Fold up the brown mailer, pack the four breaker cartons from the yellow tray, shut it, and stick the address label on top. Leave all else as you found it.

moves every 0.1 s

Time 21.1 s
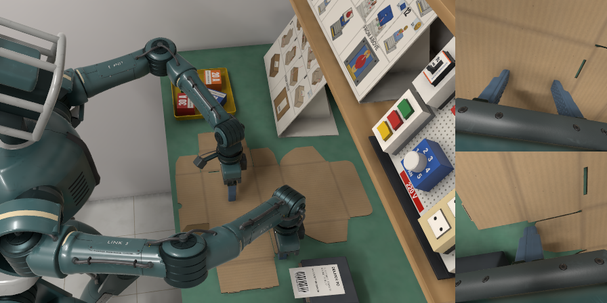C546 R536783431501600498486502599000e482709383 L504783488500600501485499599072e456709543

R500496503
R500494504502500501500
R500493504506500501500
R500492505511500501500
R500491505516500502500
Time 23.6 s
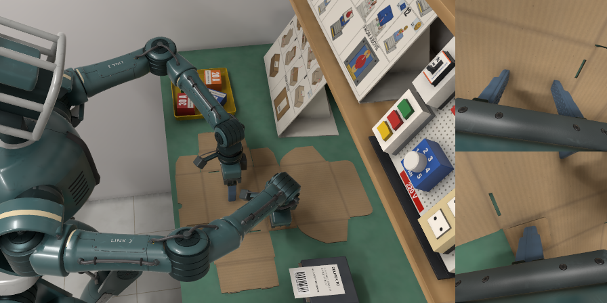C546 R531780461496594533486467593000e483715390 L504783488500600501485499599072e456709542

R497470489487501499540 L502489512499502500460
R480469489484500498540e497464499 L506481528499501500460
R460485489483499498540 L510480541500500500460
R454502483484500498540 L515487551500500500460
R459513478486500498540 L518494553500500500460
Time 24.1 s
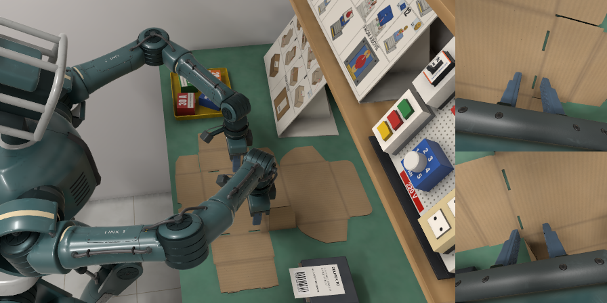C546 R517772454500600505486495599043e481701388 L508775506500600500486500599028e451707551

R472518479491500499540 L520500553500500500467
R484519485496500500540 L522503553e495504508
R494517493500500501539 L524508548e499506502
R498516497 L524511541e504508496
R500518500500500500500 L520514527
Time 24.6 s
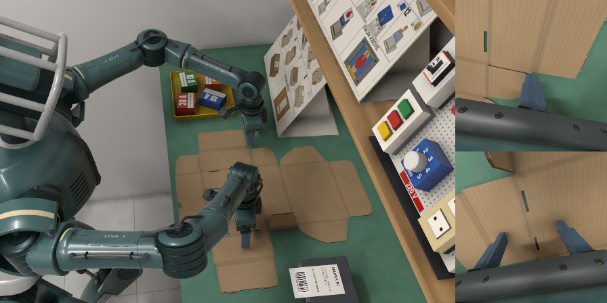C546 R511780448500600500486500599084e481701383 L518778529499600500486500599000e449710554

R500519500 L516515515
R500513500e501503504 L510513504
L505512499
L503508491
L503504485
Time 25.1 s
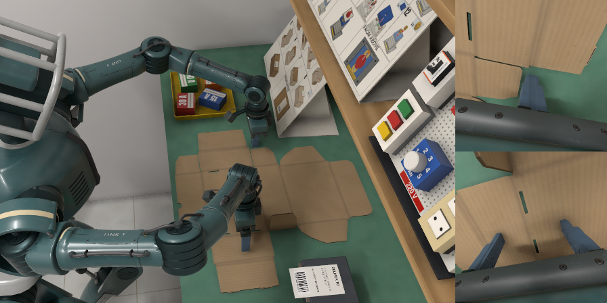C546 R511782449501600500486501599096e481702385 L522783531500600500486500599000e452714551

L503502486
hold
hold
L501500496
L501498496
L501496496
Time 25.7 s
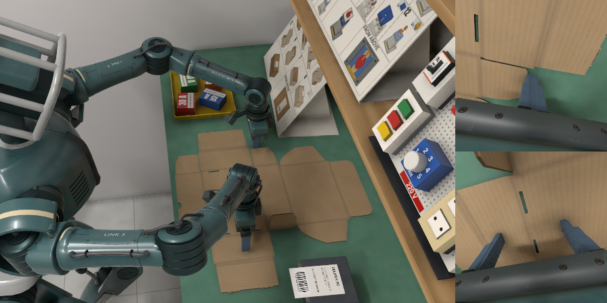C546 R511782449501600499486501599096e481702384 L523783530500600501486499599000e452714550

L501494496498500499500
L502492495494500499500
L502491494489501499500
L502491493484501498500
L502491492481500498500
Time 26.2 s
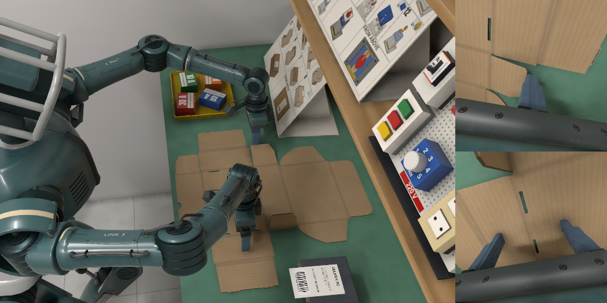C546 R511782449501600499486501599096e481702384 L523779529503599485486515598000e450714553

L502490490480500498500
L502490488480501497500
L503492484481501497500e494507507
L503494480483501498500
L504495476489501499500
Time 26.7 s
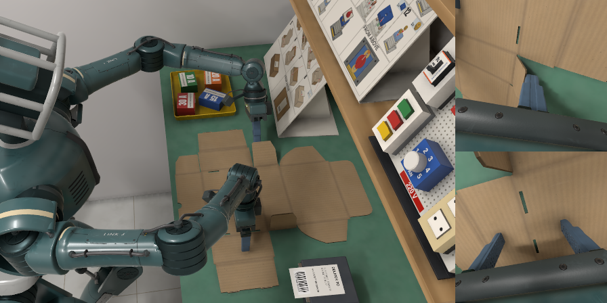C546 R511782449501600500486501599096e481702384 L523774524507590457488543589000e446718558

L504495477495500500500
L504492474
L504493472
L505498470503500501500
L505505470506500501500e513493484
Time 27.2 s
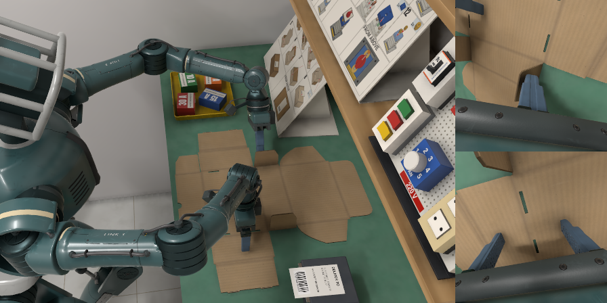C546 R511782449501600499486501599096e481702385 L526771509507590456488544589000e449717554

L505512472507500501500
L504517478507500501500
L503523485506500501500
L503527491505500501500
L502520497
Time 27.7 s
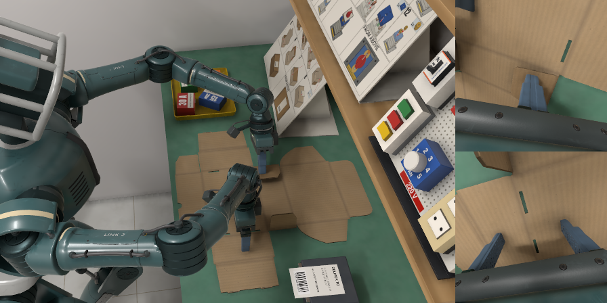C546 R511782449501600500486501599096e481702385 L527781500505594466487534593000e455718546

L501510499
hold
L501501502501500501500
L499486506507500502500
L494469512513500502500
L479468517516500502500e493466511
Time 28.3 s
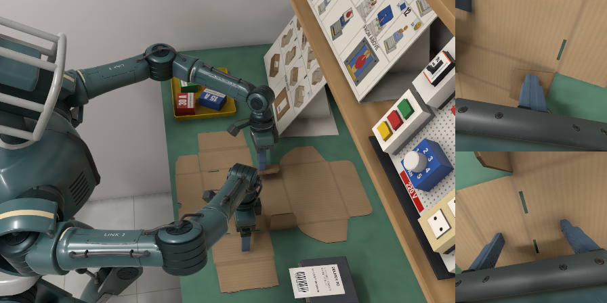C546 R511782449501600500486501599096e481702385 L526775502504597475487525596000e455714545

L463481522517500502500
L453497526516500503500
L451506529514500503500
L451511530508500502500
L452513528503500501500e465498535
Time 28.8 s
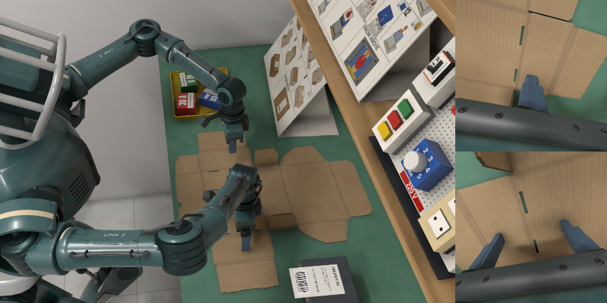C546 R511782449501600500486501599096e481702385 L503772515501600500486500599000e443704560

L459512521
L468511513
L474510510
L473511510
L465514511
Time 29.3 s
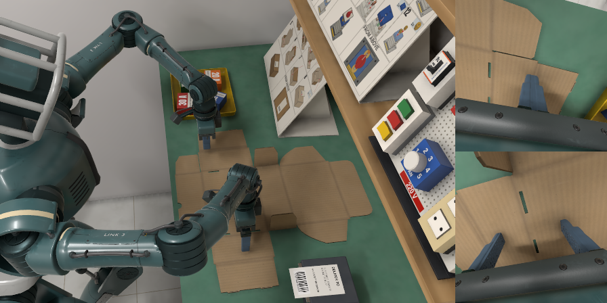C546 R511782449501600500486501599096e481702385 L485777523501600500486500599000e429706572

L460518510
L472517506
L490513500
L501507492e509498495
L503503486
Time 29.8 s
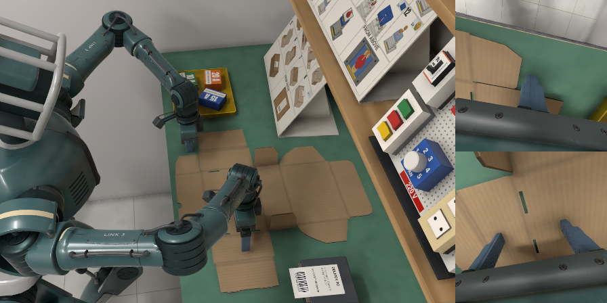C546 R511782449501600499486501599096e481702385 L473783525501600500486500599000e422708576

L503502487
hold
hold
L502500497
L502498498
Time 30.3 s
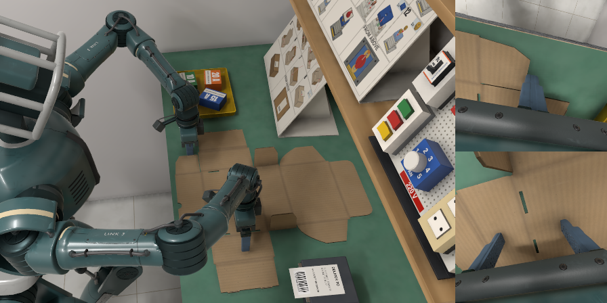C546 R511782449501600499486501599096e481702385 L473783523500600501486499599000e424708575

L502496498
L502494497498500500500
L502492497494500499500
L502491496489500499500
L502490495485500498500
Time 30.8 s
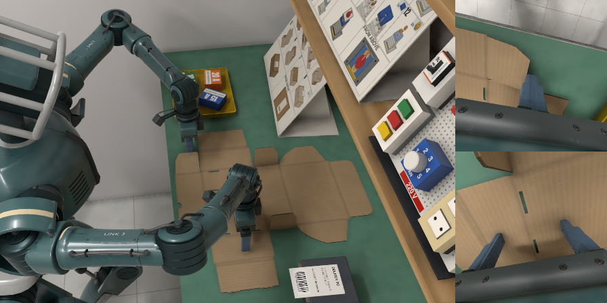C546 R511782449501600499486501599096e481702385 L474780522501600491486509599000e421708576

L503490493482500498500
L503489491480501497500
L503490489479501497500
L504492485480500497500
L504494481483500498500
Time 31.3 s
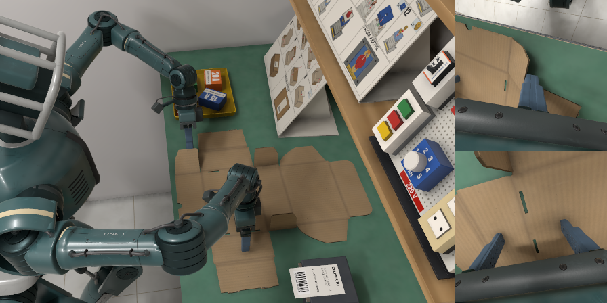C546 R511782449501600500486501599096e481702384 L474775518506591459487541590000e410711581

L504494478489500499500
L505493478
L505493475
L505493472e520492492
L505498470503500500500
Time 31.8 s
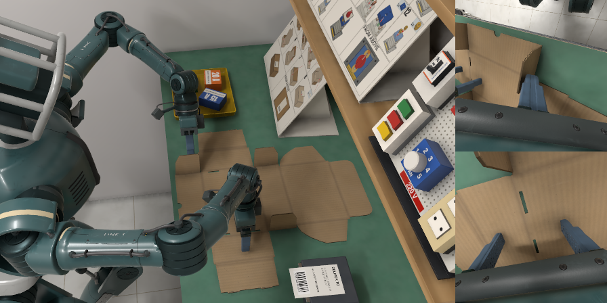C546 R511782449501600500486501599096e481702385 L476771505507589454488547588000e416711579

L505504471506500501500
L504511473507500502500
L504517478506500502500
L503523485505500501500
L502525491505500501500
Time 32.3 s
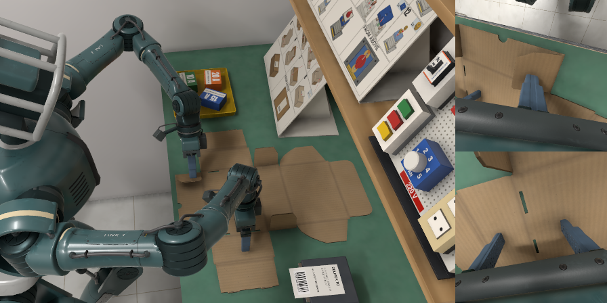C546 R511782449501600499486501599096e481702385 L478778493505593464487536592000e430709571

L501518496
L501508499
hold
L501503501500500500500
hold
hold
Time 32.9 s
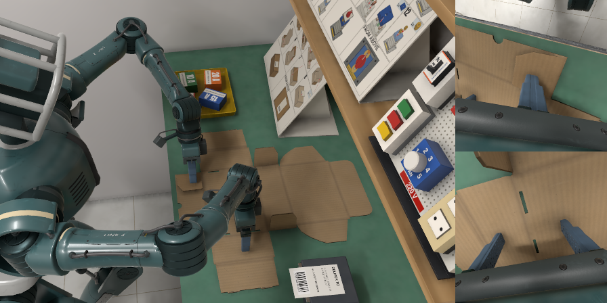C546 R511782449501600500486501599096e481702385 L478781493506594466487534593000e433710570

R500516499 L496486508507500502500
R500519499 L489472516514500502500e498474498
R500520499 L478473521518500502500
L469487524518500503500
L462499519516500503500
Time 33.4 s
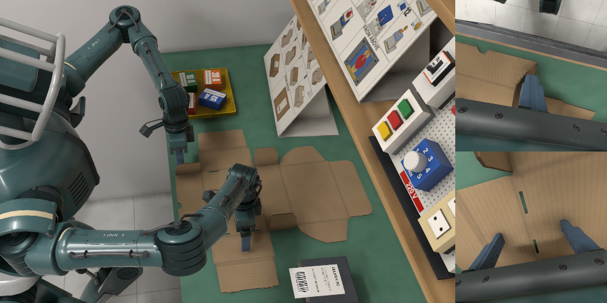C546 R511782449501600500486501599096e481702385 L467772501502599490486510599000e430701570

L462505510513500502500
L476507500508500502500
L496506495
L510502496
L515497500
